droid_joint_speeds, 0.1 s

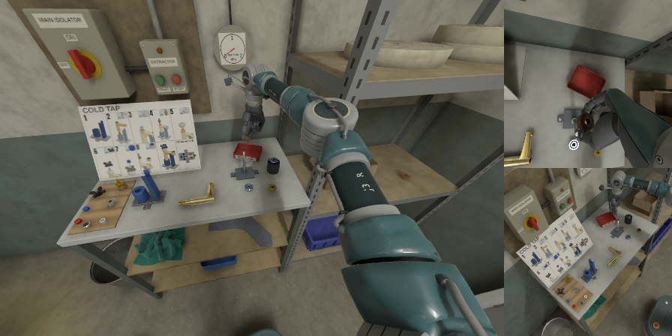R joints 101 21 -101 33 -77 90 -129, 700 -183 163, -41 42 -81, 65 -49 -58, 27, tips 14 23 124, 25 66 126, 7 65 125, -10 43 56, -22 42 51. Torso joints 616. Camera 136 -28 524, 71 -23 -67, -31 -95 0

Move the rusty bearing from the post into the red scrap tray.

[0.10, 0.35, -0.09, 0.79, -0.35, -0.65, 0.54, 0.87, 0.005, -0.011, 0.009, 0.004, 0.019, 0.010, -0.006, 0.014, 0.011, 0.000, 0.000, 0.000, 0.000, 0.000, 0.000, 0.000]
